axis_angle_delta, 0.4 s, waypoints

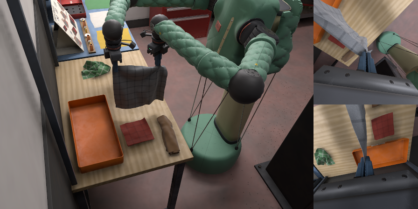R 797 150 1182, 0 0 -100, 0 100 0, 2. L 584 151 1182, -1 0 -100, -87 -50 1, 2. Base. Camera 967 1176 2011, -25 -65 -72, -95 31 5

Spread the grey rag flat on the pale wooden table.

right position: 0.0 -0.2 0.0; gripper: 0.0
left position: 0.0 -0.2 -0.1; gripper: 0.0
base: 0.0 0.0 0.0
